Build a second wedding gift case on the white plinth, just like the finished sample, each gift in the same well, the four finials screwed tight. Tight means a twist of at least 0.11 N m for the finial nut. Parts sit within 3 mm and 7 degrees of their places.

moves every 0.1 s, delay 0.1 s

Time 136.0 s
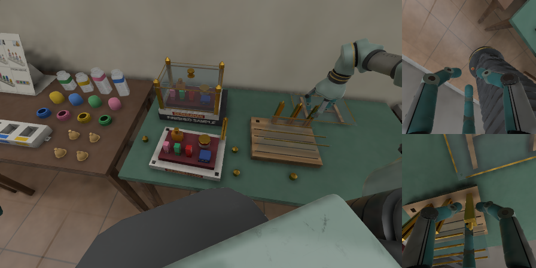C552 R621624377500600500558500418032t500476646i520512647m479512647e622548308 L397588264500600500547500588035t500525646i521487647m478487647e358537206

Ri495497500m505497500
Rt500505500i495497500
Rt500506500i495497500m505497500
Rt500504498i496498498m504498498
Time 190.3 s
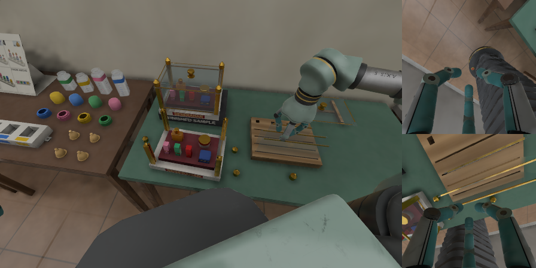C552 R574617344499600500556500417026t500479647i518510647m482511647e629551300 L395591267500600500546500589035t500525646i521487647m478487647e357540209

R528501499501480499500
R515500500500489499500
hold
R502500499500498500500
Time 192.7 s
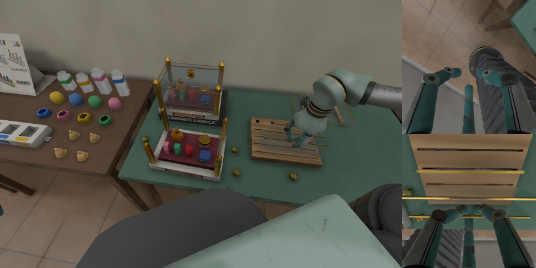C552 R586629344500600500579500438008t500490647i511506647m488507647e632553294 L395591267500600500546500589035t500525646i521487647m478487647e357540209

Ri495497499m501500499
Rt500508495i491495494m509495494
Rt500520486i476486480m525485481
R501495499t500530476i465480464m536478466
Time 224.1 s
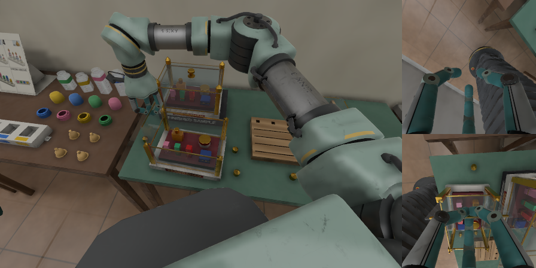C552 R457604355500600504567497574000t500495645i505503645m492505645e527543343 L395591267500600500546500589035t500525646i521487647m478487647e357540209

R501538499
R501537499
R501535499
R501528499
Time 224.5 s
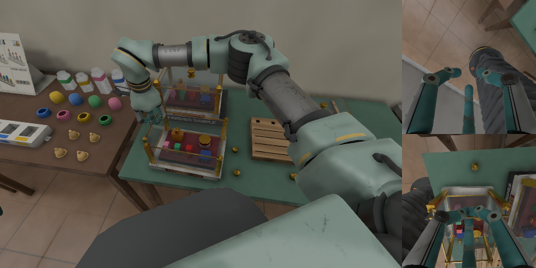C552 R457616355500600503567497574000t500495645i505503645m492505645e527551343 L395591267500600500546500589035t500525646i521487647m478487647e357540209

R501520499
R501511499
Rt500523483i470483472m531482473
Rt500508495i488493493m512493493
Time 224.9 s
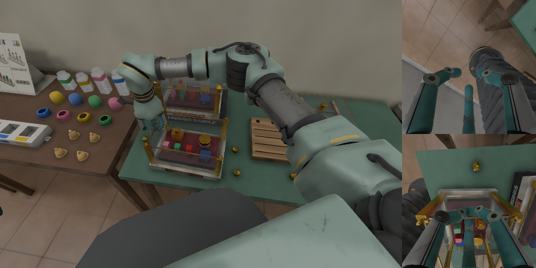C552 R457623355500600504567497574000t500495645i505503645m492505645e526556343 L395591267500600500546500589035t500525646i521487647m478487647e357540209

Rt500499500i501500500m499500500
Rt500498500i502501500m499501500
Rt500498500i502502500m498502500
Rt500497499i503502499m498502499
Rt500488500i509506500m491505500
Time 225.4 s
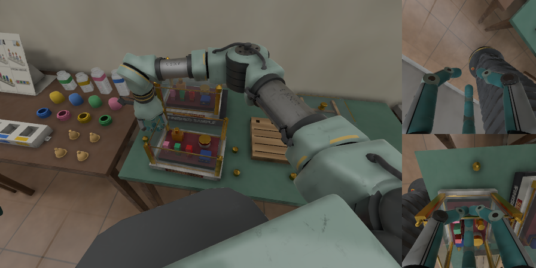C552 R457624355500600504567497574004t500492646i508504646m489506646e526556343 L395591267500600500546500589035t500525646i521487647m478487647e357540209

Rt500486500i510506500m490506500
Rt500490501i508505501m494504501
Rt500497501m499501501
hold
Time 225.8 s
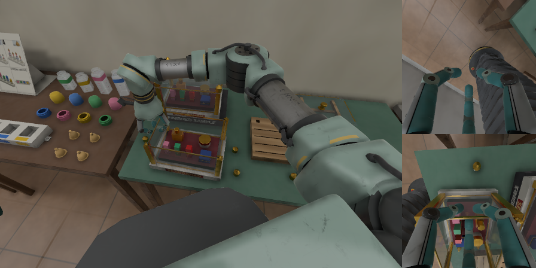C552 R457624355500600504567497574025t500479646i516509646m481511646e526556343 L395591267500600500546500589035t500525646i521487647m478487647e357540209

hold
hold
hold
R501493499
R501486499
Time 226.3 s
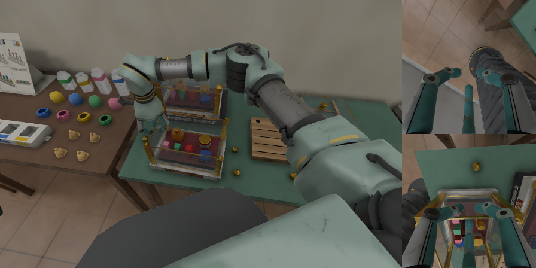C552 R457624355500600504567497574025t500479646i517510646m482511647e526556343 L395591267500600500546500589035t500525646i521487647m478487647e357540209

R501472499e500485501
R501463499e501481501
R501463499e501478500
R501469499e500482500
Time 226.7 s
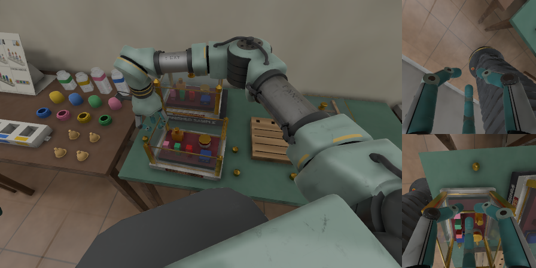C552 R460615352500600504567497574025t500479646i517510646m482511647e529550339 L397588264500600500547500588035t500525646i521487647m478487647e359537206

R502481499
hold
hold
R501498499
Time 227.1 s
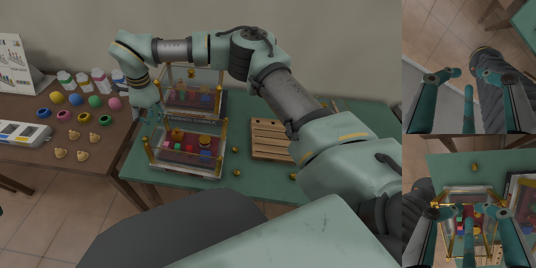C552 R457610355500600504567497574025t500479646i517510646m482511647e527548343 L395591267500600500546500589035t500525646i521487647m478487647e357540209

hold
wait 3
B499498501
B496490505
B492478511
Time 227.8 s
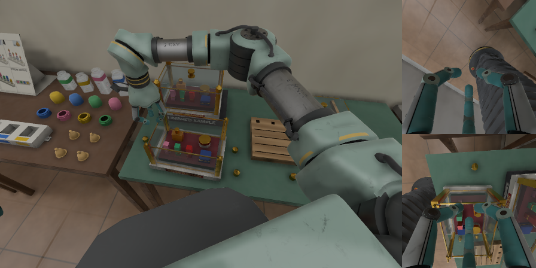C552 R457610355500600504567497574025t500479646i517510646m482511647e527548343 L395591267500600500546500589035t500525646i521487647m478487647e357540208

B487467518
B483457523
B480448527
B479442530
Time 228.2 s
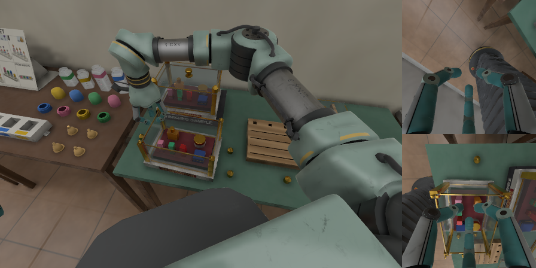C552 R460609352500600504566497575025t500479646i517510646m482511647e531548341 L399591263500600500545500589035t500525646i521487647m478487647e362539205

B477439533
B477437534
B477437533
B478441531
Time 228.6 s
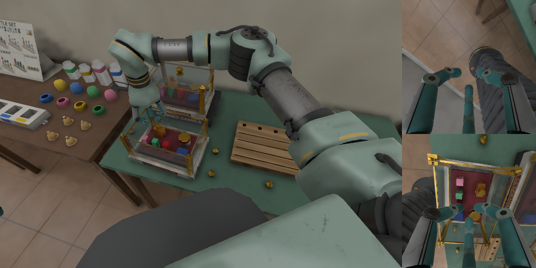C552 R461609355500600504566497575025t500479646i517510646m482511647e531547344 L400590266500600500545500589035t500525646i521487647m478487647e362539208

B480446528
B483453525
B486463520
B489474514
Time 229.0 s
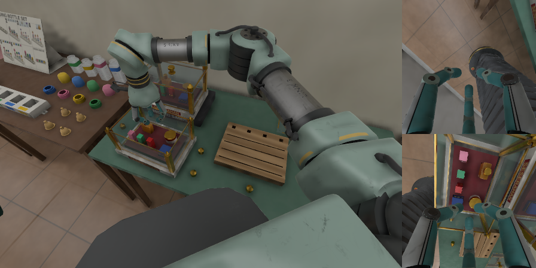C552 R457608357499600504566498575025t500479646i517510646m482511647e526546346 L395589268500600500546500589035t500525646i521487647m478487647e357537210

B494485508
hold
hold
hold
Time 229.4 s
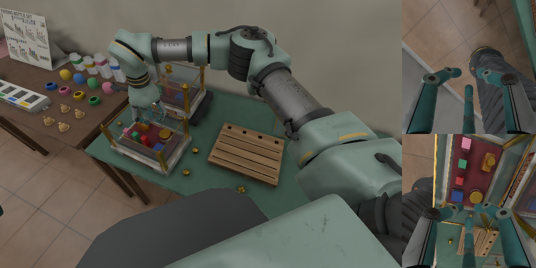C552 R454612353499600504567498574025t500479646i517510646m482511647e523550341 L392593265500600500547500589035t500525646i521487647m478487647e353542207

hold
hold
hold
hold
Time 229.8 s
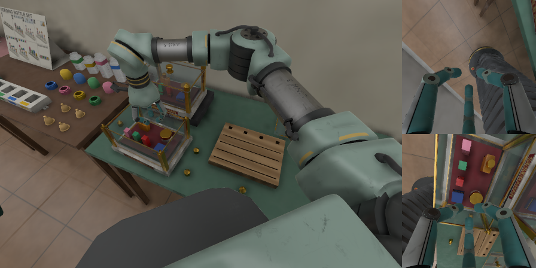C551 R458610355500600504566497575025t500479646i517510646m482511647e528548344 L397591266500600500545500589035t500525646i521487647m478487647e360540208

hold
R508499500500501500500t500493500i507504501m494503500
R518499501500502500500
R536499504500504500500
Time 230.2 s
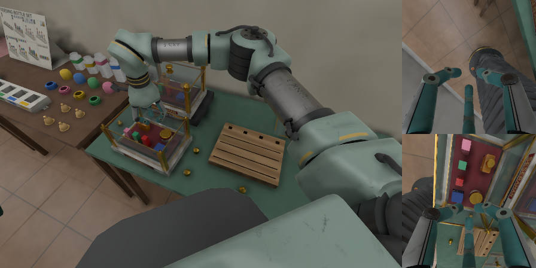C551 R458610355500600504566497575027t500478647i518510646m482511647e529548344 L397591267500600500545500589035t500525646i521487647m478487647e360540208

R554500507500507501500i503502500
R570500510499509501500t500499500
R581501512499510501500
R586505512499511500500
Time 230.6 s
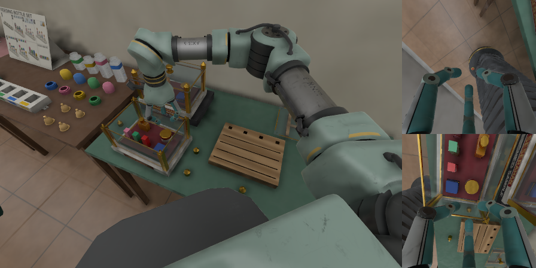C551 R472610357499600504571498571039t500472647i524514647m476514647e542548346 L397591267500600500545500589035t500525646i521487647m478487647e360540208

R589509512499511500500e582509493
R589513512499511500500
R589515512499511500500
R588515512499511500500
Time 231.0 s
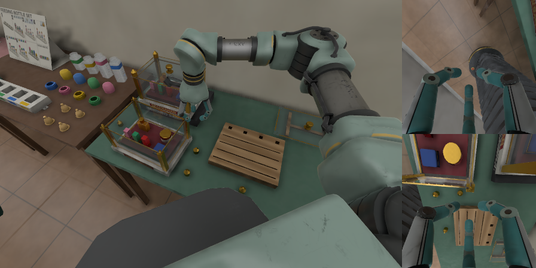C552 R495615359499600503579499561040t500472647i524514647m476514647e564552342 L392593265500600500547500588035t500525646i521487647m478487647e354542207

R588516512499511499500
R588516512499511499500
R589516512500511499500
R589516512500511500500
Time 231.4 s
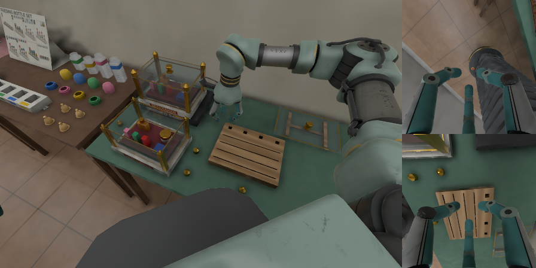C552 R522620363499600502586500551040t500472647i524514647m476514647e587555334 L392593265500600500547500588035t500525646i521487647m478487647e354542207

R589516512500511500500
R588517512499511500500
R588516513499511500500
R588516513500511500500
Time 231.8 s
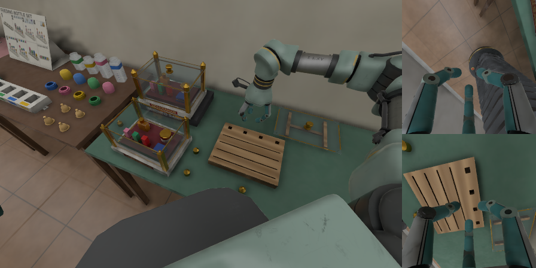C552 R549625367499600501591500541040t500472647i524514647m476514647e604556323 L392593265500600500547500588035t500525646i521487647m478487647e354542207

R588516512500511499500
R588516512500511499500
R588517512500511499500
R588516512500511500500
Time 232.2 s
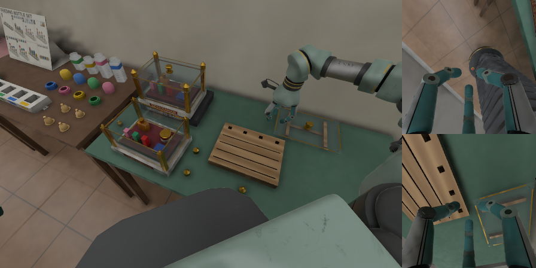C552 R577630371500600501596500530040t500472647i524514647m476514647e614558313 L392593265500600500547500588035t500525646i521487647m478487647e353542207

R588516512500511500500
R583514511500511500500
R575513510500509499500
R559510508500507499500
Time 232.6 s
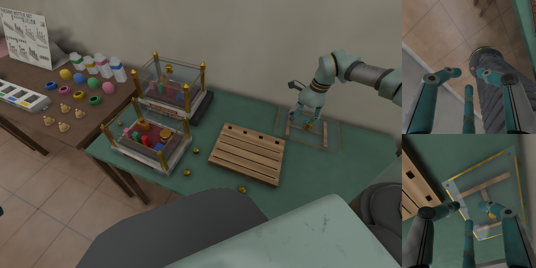C552 R604636375499600500598501518040t500472647i524514647m476514647e618559308 L392593265500600500547500588035t500525646i521487647m478487647e353542207

R542507505500505499500
R524503503
hold
hold
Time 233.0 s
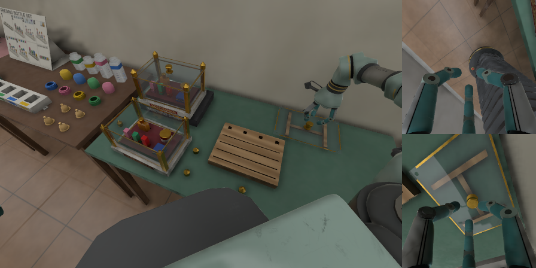C552 R619639377499600499599501511040t500472647i524514647m476514647e616561310 L392593265500600500547500588035t500525646i521487647m478487647e353542207

hold
hold
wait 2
R499499499
R498499499
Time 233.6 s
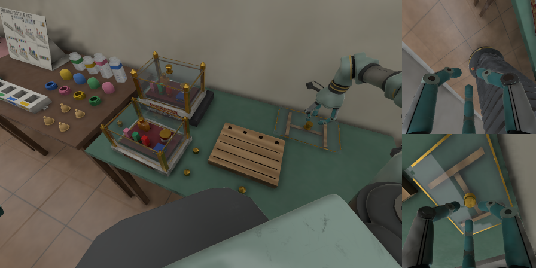C552 R620639378500600500599500511040t500472647i524514647m476514647e616561310 L392593265500600500547500588035t500525646i521487647m478487647e353542207

hold
hold
hold
hold
R500507500
